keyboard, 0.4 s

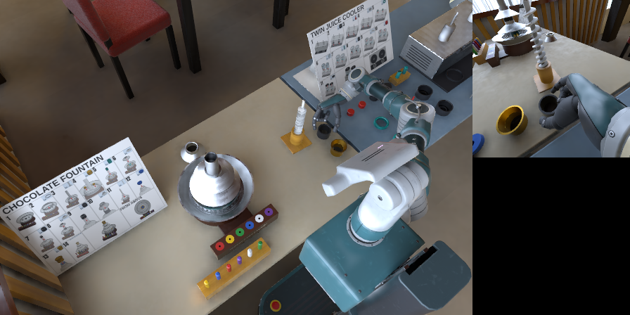R 306 1183 829, -11 71 -70, -99 1 16, 41, tips 15 8 124, 15 84 125, 7 44 74, -10 40 66, -22 39 60. Base. Camera 1222, -3 86 51, 100 3 0

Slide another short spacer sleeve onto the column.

> f7 x25 thumb 0 2 0 index 0 -4 0
